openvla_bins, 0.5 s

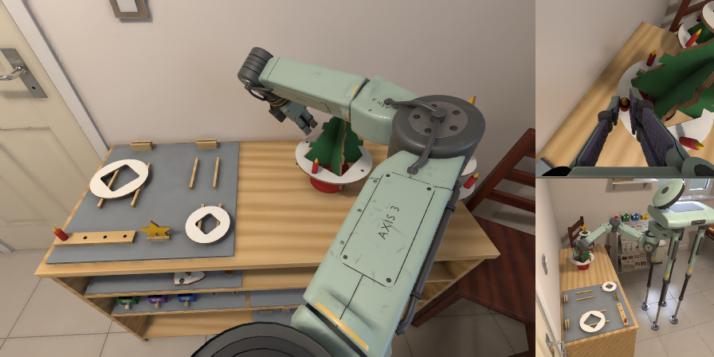R 112 -157 736, 54 29 79, 54 60 -59, 15. Base. Head -3 46. Camera 595, 0 -70 -72

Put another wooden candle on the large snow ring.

133 136 140 128 128 129 19 128 128 128 128 128
